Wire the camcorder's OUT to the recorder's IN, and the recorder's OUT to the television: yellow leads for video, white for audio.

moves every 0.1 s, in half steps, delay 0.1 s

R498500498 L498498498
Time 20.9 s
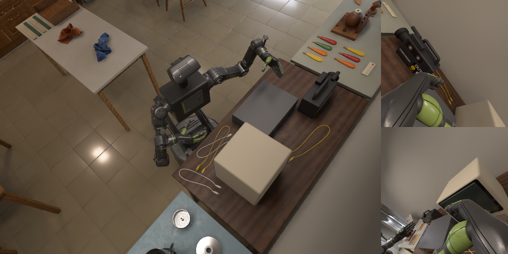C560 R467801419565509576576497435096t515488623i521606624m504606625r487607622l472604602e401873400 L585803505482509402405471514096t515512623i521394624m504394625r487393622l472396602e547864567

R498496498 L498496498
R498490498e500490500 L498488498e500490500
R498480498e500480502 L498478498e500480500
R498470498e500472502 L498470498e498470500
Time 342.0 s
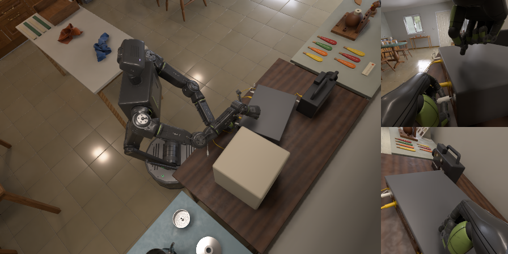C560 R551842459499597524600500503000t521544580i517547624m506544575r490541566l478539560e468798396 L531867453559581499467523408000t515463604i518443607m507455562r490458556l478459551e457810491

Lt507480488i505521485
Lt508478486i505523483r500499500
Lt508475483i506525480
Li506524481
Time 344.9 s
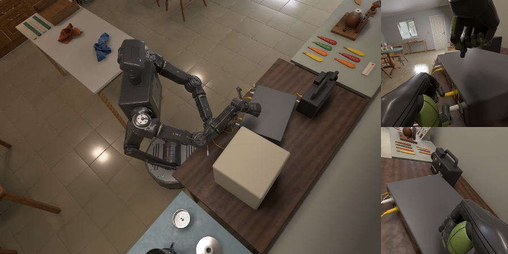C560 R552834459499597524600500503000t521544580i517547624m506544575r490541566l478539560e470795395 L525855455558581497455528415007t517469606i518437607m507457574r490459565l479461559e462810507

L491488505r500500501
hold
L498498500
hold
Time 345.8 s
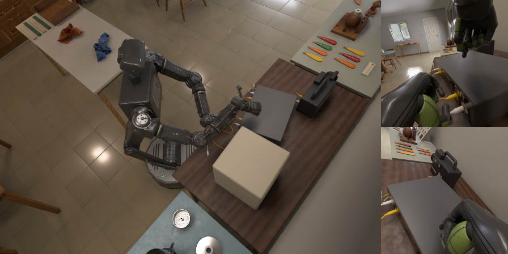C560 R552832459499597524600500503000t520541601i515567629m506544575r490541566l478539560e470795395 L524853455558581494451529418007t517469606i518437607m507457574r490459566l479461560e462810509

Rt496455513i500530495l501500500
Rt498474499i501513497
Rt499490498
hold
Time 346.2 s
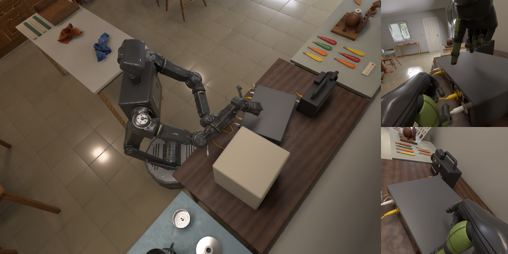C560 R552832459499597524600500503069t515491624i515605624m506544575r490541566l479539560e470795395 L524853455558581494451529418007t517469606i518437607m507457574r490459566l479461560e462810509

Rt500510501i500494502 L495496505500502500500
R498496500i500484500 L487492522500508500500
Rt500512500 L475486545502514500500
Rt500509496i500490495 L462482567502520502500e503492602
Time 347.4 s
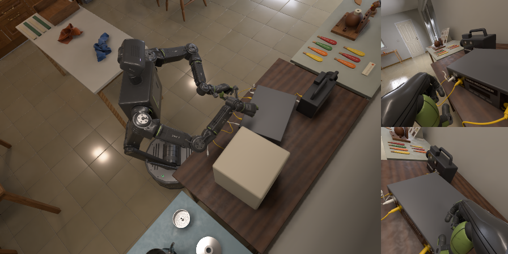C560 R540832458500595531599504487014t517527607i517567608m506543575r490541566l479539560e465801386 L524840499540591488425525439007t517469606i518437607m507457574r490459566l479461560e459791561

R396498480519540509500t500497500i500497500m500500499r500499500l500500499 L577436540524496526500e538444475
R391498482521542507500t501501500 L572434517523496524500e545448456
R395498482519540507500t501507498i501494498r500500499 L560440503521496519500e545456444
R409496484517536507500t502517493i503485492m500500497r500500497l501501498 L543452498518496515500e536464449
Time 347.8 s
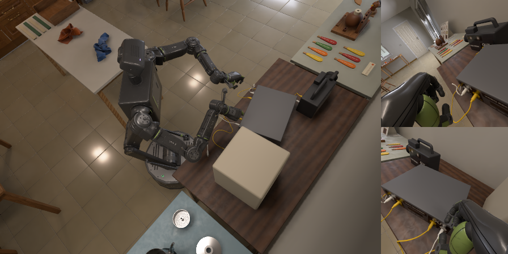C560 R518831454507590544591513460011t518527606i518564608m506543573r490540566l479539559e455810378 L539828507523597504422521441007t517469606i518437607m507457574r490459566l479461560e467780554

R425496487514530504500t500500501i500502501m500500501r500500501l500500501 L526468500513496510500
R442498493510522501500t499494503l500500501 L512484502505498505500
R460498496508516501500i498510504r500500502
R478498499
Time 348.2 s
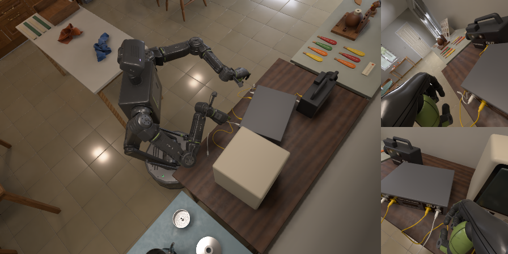C560 R504831452515585550580520443007t518531606i518563608m506543574r490540566l479539559e448816377 L544822508516598512422520441007t517469606i518437607m507457574r490459566l479461560e470776549

Rt500499500e502496498 L498498500
hold
hold
hold
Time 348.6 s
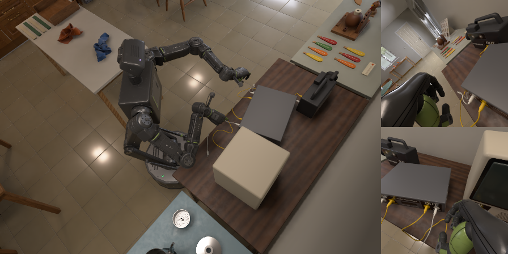C560 R503831452515585551579521442010t517529606i518565608m506543574r490540566l479539559e449816376 L544822508517598512422520441007t517469606i518437607m507457574r490459566l479461560e470776549

hold
L498498500
hold
L498498498
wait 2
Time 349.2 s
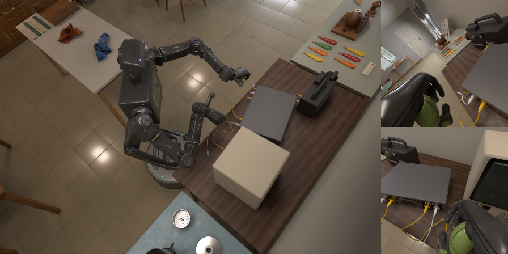C560 R503831452515585551579521442010t517529606i518565608m506543574r490540566l479539559e449816376 L544822507517598512422520441007t517469606i518437607m507457574r490459566l479461560e470776549

hold
B500502498
B501506493
B502512486
B503518479
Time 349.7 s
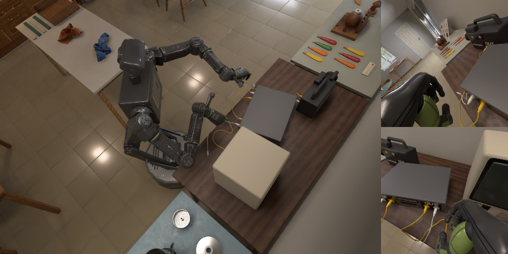C560 R503831451516585551578521441010t517529606i518565608m506543574r490540566l479539559e447816377 L545822506517598512421521442007t517469606i518437607m507457574r490459566l479461560e473776550

L499500506500500500500 B505524473
B506529467
B507534461
B508539455
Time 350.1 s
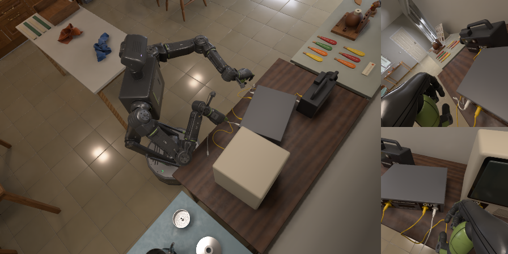C560 R504831452520585549572521434010t517529606i518565608m506543574r490540566l479539559e441816385 L551822504518598510416521449007t517469606i518437607m507457574r490459566l479461560e484776553

B509544450
B510548445
B512551441
B513555436
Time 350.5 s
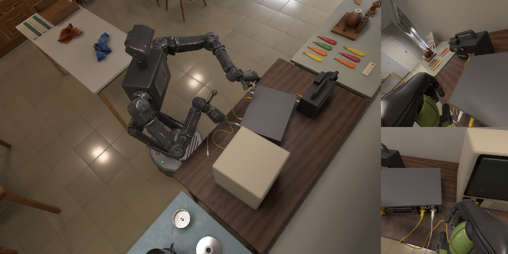C560 R505830454528585545561521424010t517529606i518565608m506543574r490540566l479539559e433816397 L560822497519598507409521463007t517469606i518437607m507457574r490459566l479461560e503776557

B513558432
B514560430
R498498502 B515563428
B515564427
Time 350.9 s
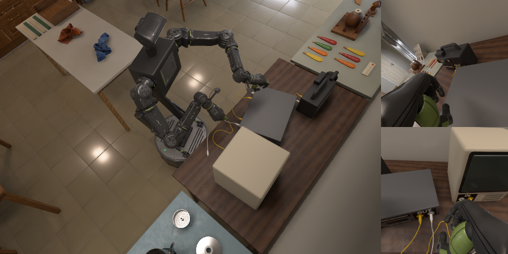C560 R508831455537585538544521412010t517529606i518565608m506543574r490540566l479539559e425816416 L571822486520598503404521483007t517469606i518437607m507457574r490459566l479461560e528776556

B515564426
B515565425
B515565424
B515563426
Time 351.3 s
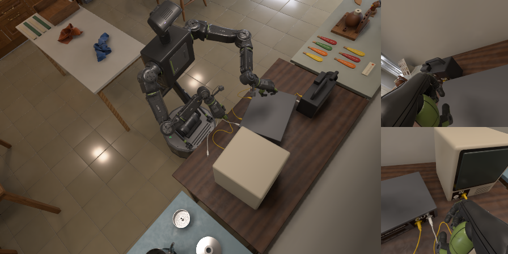C560 R512831456545585529522521405010t517529606i518565608m506543574r490540566l479539559e421816437 L580822471520598498402521506007t517469606i518437607m507457574r490459566l479461560e554776550

B515562428
B515561430
B514559432
B513556435
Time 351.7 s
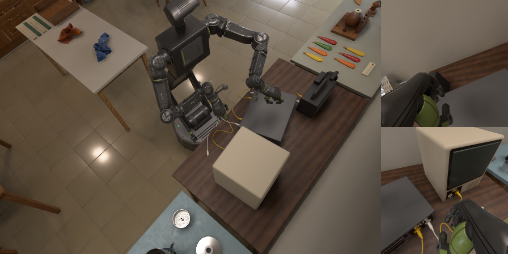C560 R515831456550585518501521402010t517529606i518565608m506543574r490540566l479539559e423816457 L585822456520598494406520527007t517469606i518437607m507457574r490459566l479461560e577776538

B511552439
B510549443
B510545448
B509541454
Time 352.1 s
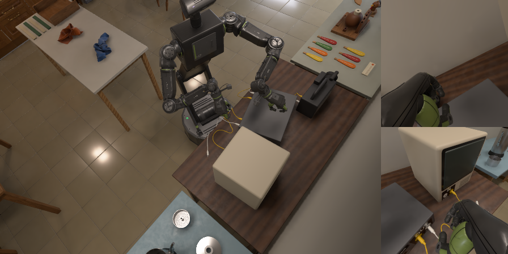C560 R518831456552585509482521404010t517529606i518565608m506543574r490540566l479539559e427816473 L586822443518598490413520544007t517469606i518437607m507457574r490459566l479461560e593776525

B507536459
B506530465
B505525471
B504520477
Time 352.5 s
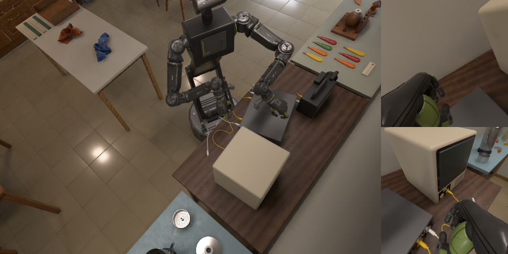C560 R520831455553585502471521407010t517529606i518565608m506543574r490540566l479539559e431816483 L586822434517598488419520555007t517469606i518437607m507457574r490459566l479461560e602776516

B502514484
B501508491
hold
hold
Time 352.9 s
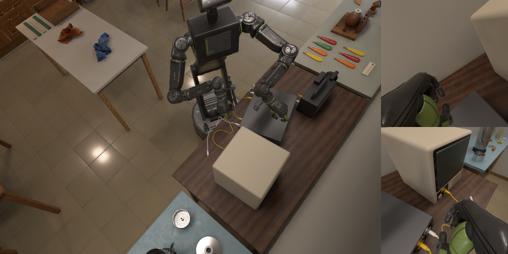C560 R520831455553585500467521408010t517529606i518565608m506543574r490540566l479539559e432816485 L586822431516598487421520558007t517469606i518437607m507457574r490459566l479461560e604776513

hold
hold
hold
hold
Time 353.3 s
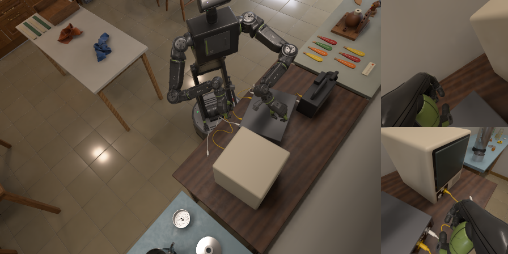C560 R520831455553585500467521408010t517529606i518565608m506543574r490540566l479539559e432816485 L585822431516598487421521558007t517469606i518437607m507457574r490459566l479461560e604776513

Lt507497502i499495503m499500502
Lt529483501i498476510m499497521r500502509l500501502
Lt543466493i501448507m497462549r498488538l498498520
Lt539452479i505433490m498409538r493442552l491472542
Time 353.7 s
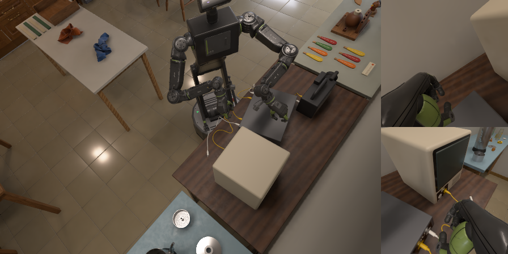C560 R520831455553585500467521408010t517529606i518565608m506543574r490540566l479539559e432816485 L586822431516598488421521558006t537460609i516421616m506457588r490461572l479461562e604776513

Lt516447468i508448480m499401507r493399522l483428531
Lt494458472i509474483m501434482l483424506
Lt490476482i506490491m501477485r500463487l488451486
Lt491490493i502501501m501496497r500491492l498484489
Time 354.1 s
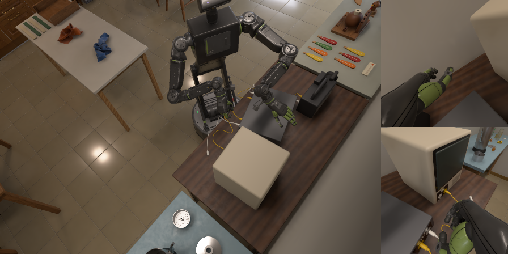C560 R520831455553585500467521408010t517529606i518565608m506543574r490540566l479539559e432816485 L586822431516598488421520558029t562401576i525359599m504355609r483365607l462389596e604776513

Lt497499500i499521513m500513508r500503501l500498498
Lt503504503i497546514m500537513r501521508l502511506
Lt503505506i497550504m500549507r503545508l505531509
Lt507506504i498536495m501545495r503548499l506539503
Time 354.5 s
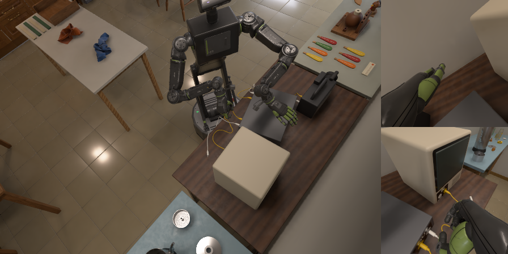C560 R520831455553585500467521408010t517529606i518565608m506543574r490540566l479539559e432816485 L586822431516598487421521558000t559399575i524393613m504380620r484378612l462390595e604776513

Lt505505504m500525493r502534491l505534494
Lt503503501i500507496l502519492
Lt501501501m500504497
hold
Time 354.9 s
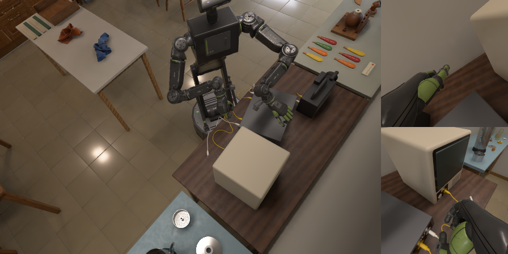C560 R520831455553585500467521408010t517529606i518565608m506543574r490540566l479539559e432816485 L586822431516598487421521558000t564404579i523419606m504414613r487421606l467431591e604776513

L505510497498502502500
L514530490495504505500
L523552483495506509500
L528566476492506513500
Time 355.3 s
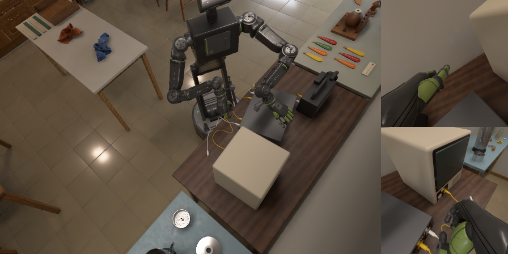C560 R520831455553585500467521408010t517529606i518565608m506543574r490540566l479539559e432816485 L587827429513598485422520559000t564404580i523420605m505416611r487422605l468431591e605780515

L532580472492508515500
L532584472490508515500e498536512
L523580479492506513500e491532505
L507570491495504507500
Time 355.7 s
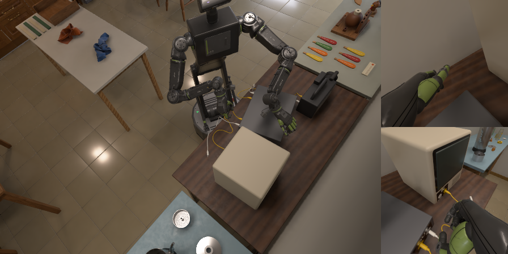C560 R520831455553585500467521408010t517529606i518565608m506543574r490540566l479539559e432816485 L594845422502598479423515562000t564404580i523420605m505416611r487422605l468431591e605788518

L496554499
L493536503
L493524505
L495518505
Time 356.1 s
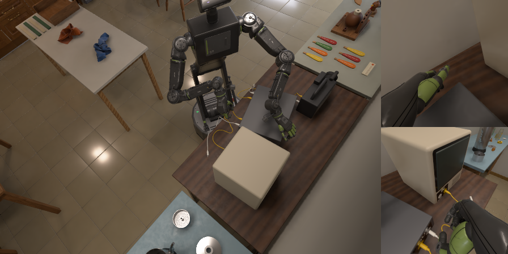C560 R520831455553585500467521408010t517529606i518565608m506543574r490540566l479539559e432816485 L594857422500598478424514563000t564404580i523420605m505416611r487422605l468431591e602793518

L497510504
hold
hold
L491498507
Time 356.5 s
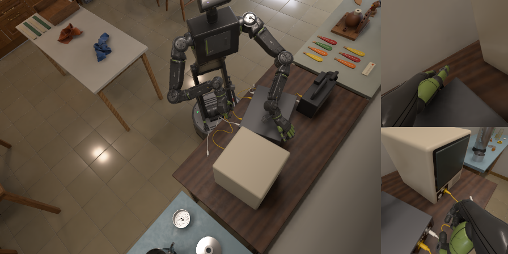C560 R520831455553585500467521408010t517529606i518565608m506543574r490540566l479539559e432816485 L593859422500598478424514563000t564404580i523420605m505416611r487422605l468431591e602794518

L484498510
L482498511
L484496512
L484496512
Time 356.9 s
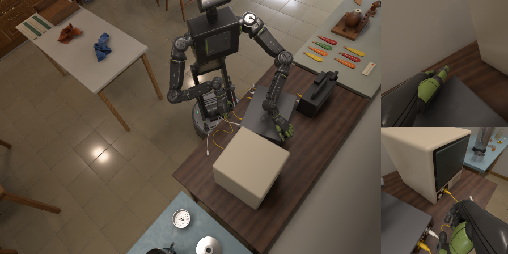C560 R520831455553585500467521408010t517529606i518565608m506543574r490540566l479539559e432816485 L590859424500598478424514563000t564404580i523420605m505416611r487422605l468431591e602794518

L484498512500502502500
L478498515500504502500
L473498516500504500500i500504499l501502500
L469498518500504500500i500507498l501504499e500498500
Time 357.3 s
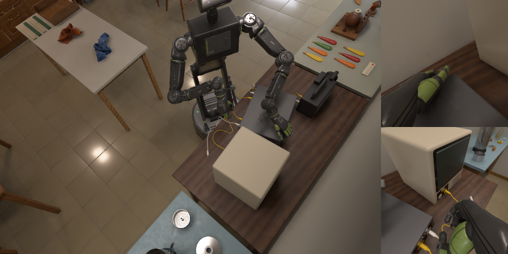C560 R521831455553585500467521408010t517529606i518565608m506543574r490540566l479539559e433816485 L589859425499598478425514564000t564404580i523414606m505416611r487422605l468428592e603794520

L463500521500506500500i500509498l500506499
L461500520i500511497r500501500l500508498
L461500520498502500500i500513497
L463500519498502500500i499515496r500502500l500509497
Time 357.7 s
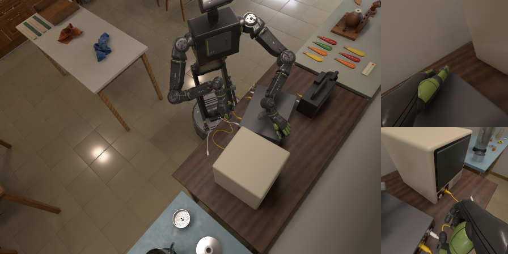C560 R521831454553585500467521408010t517529606i518565608m506543574r490540566l479539559e432816485 L587859426498598478427514567000t564404580i524412606m505415611r487420606l468426592e605794520

Li499516496l500510497
L474500514i499517495l500511497
L478500511498498500500i499517495r500502500l500511497
L480500511i499517494l500510496
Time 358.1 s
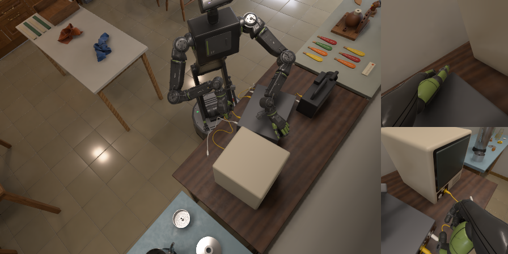C560 R520831455553585500467521408010t517529606i518565608m506543574r490540566l479539559e432816485 L586859427498598478428513568000t564404580i523415606m505416611r487422606l469429592e605794520

Li499516494r500499500l499509496
Lr500499500
Li500514495
hold
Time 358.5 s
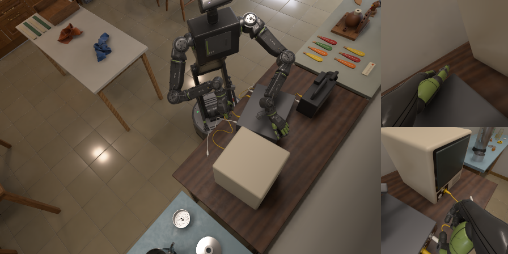C560 R520831455553585500467521408010t517529606i518565608m506543574r490540566l479539559e432816485 L586859427497598478427513567000t564404580i523420604m505416611r487422606l468434590e604794520

Ll499504498
Ll499503499
Li499510496
Ll499502500
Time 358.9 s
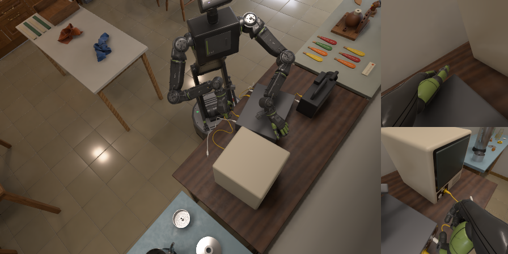C560 R520831455553585500467521408010t517529606i518565608m506543574r490540566l479539559e432816485 L585859427498598478427513567000t564404580i524422604m505416611r487422606l468435590e604794520

Li499509496l499501500
Li499508496
Ll499500500
Li499507497
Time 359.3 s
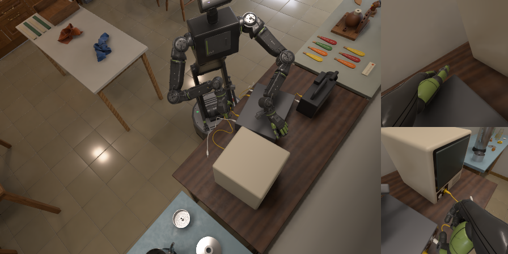C560 R520831455553585500467521408010t517529606i518565608m506543574r490540566l479539559e432816485 L585859427498598478427513567000t564404580i523423604m505416611r487422606l467435590e604794520

Ll500499500
Li500506498
Li500505498l501499500
Ll501499500
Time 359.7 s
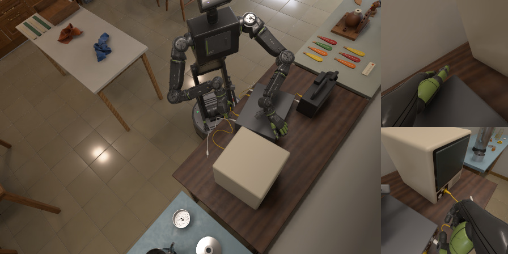C560 R520831455553585500467521408010t517529606i518565608m506543574r490540566l479539559e432816485 L584859428498598478427514567000t564404580i523423604m505416611r487422606l467433590e604794520

Li499504498l501499501
Li499504499l501499501
Li500503499l500499500
Li500502499
hold
Li500501500
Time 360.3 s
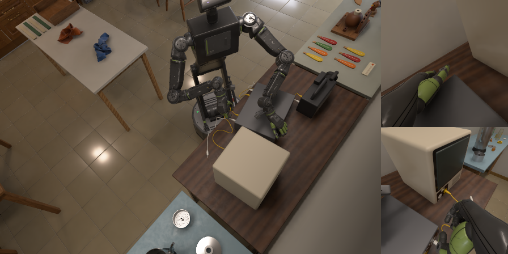C560 R520831455553585500467521408010t517529606i518565608m506543574r490540566l479539559e432816485 L584859428498597478427514567000t564404580i523422604m505416611r487422606l468432591e604795520

R497510504502504500500
R497528506508508499500 Li500501500
R497546508512514500500 Li500501500
R497560508516518498500 Li500500499
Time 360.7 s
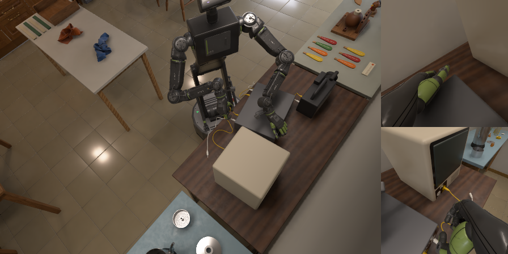C560 R520837455553585501462526411010t517529606i518565608m506543574r490540566l479539559e433818488 L584859428498597478427514567000t564404580i523422604m505416611r487422606l468432591e604795520

R499572510518520499500 Li500499500
R502578512516518498500e506526525
R508574513510514498500e507522523
R512562514
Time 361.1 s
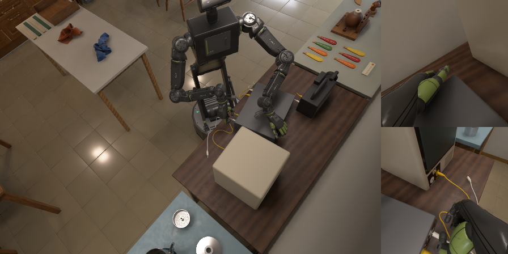C560 R521854458555583504451536421010t517529606i518565608m506543574r490540566l479539559e434824494 L584859428498597478427514567000t564404580i523420604m505416611r487422606l468432591e604795520

R514546512502502500500
R513534510
R507520507 Li500499500
hold
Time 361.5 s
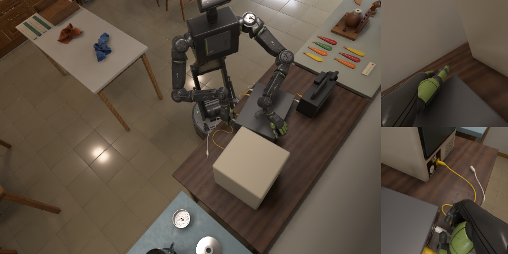C560 R524862460555583505450537422010t517529606i518565608m506543574r490540566l479539559e437827497 L584859428498597478427514567000t564404580i523420604m505416611r487422606l468432591e604795520

R500498502
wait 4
R498498500
hold
hold
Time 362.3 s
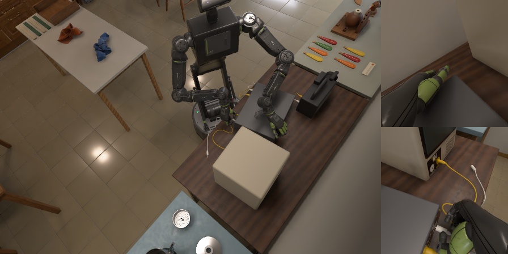C560 R524862459555583505450537422010t517529606i518565608m506543574r490540566l479539559e437827497 L584859428498597477427514567000t564404580i523420604m505416611r487422606l468432591e604795520

hold
R499504504
R503512507500498500500
R505514507
R503512505500498500500
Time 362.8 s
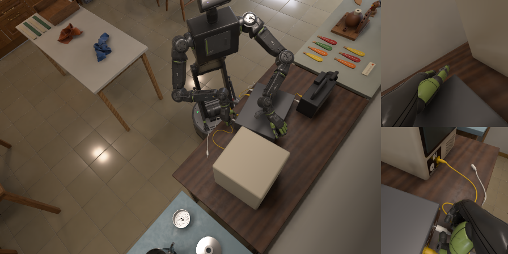C560 R524864460555583505451537421010t517529606i518565608m506543574r490540566l479539559e437828498 L584859428498597477427514567000t564404580i523420604m505416611r487422606l468432591e604795520

R503514505
R503514507
R503506507500498498500
hold
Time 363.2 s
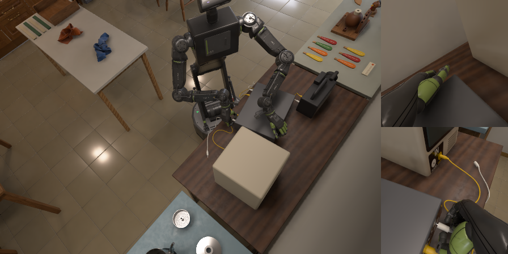C560 R525867461555583506451537421010t517529606i518565608m506543574r490540566l479539559e437828499 L584859428498597478427514567000t564404580i523420604m505416611r487422606l468432591e604795520

R500500502500500500500
Rt500505500i500495500
hold
Ri500495500
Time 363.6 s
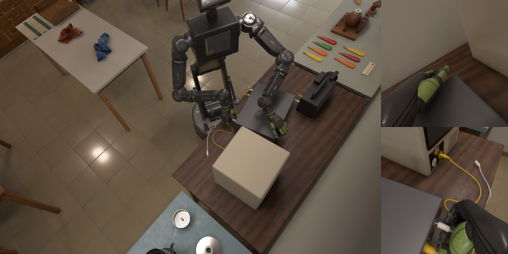C560 R525867461555583506452538421005t517532607i518562608m506543574r490540566l479539559e437828499 L584859428498597477427514567000t564404580i523420604m505416611r487422606l468432591e604795520

Rt500499500i500495500
R500498502t500497500i500495500
Ri500495500
Ri500497500
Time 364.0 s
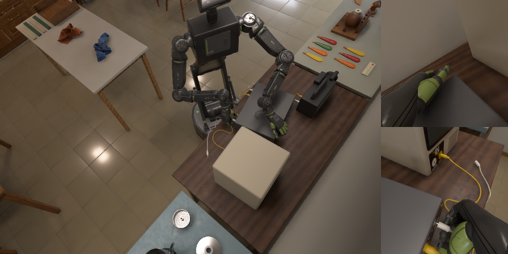C560 R525867461555583506452538421005t517530607i518557608m506543574r490540566l479539559e437828498 L584859428498597478427514567000t564404580i523420604m505416611r487422606l468432591e604795520

Rt501512495i502490494m500500499r500501499l500500499
Rt503523488i505482486m500500497r500500497l501500497
Rt504528482i506476479m500500497
Ri506477480m500500497r500500497l501501497
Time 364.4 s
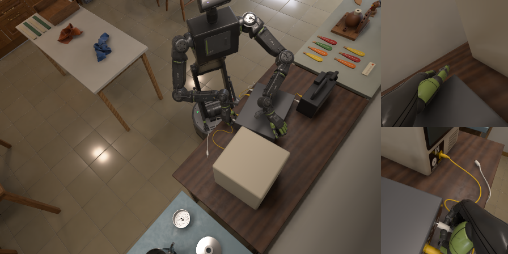C560 R525867461555583506452538421000t518535605i519555607m506544571r491540564l479539557e437828499 L584859428498597478427514567000t564404580i523420604m505416611r487422606l468432591e604795520

Rt504526482i506475480m500500497r500500497l501500497
Rm500500497l500500498
Rm500500497r500500497l500500498
Rt503524483i506474478m500500497l500500498
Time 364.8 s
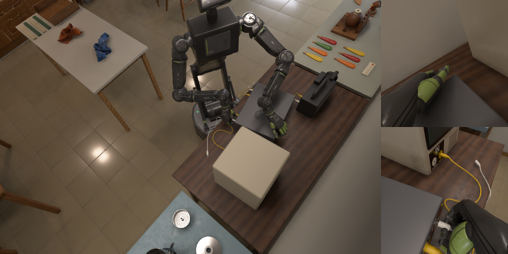C560 R525867461555583506452538421000t518537604i519556608m506544567r491540560l479539554e437828499 L584859428498597477427514567000t564404580i523420604m505416611r487422606l468432591e604795520

Rt504523484m500500497r499500497l500501498
R505496497498502500500 L495498503
R509494495498504500500m500501498r500501498l500501499 L493496505
R515492494500506498500 L493498505
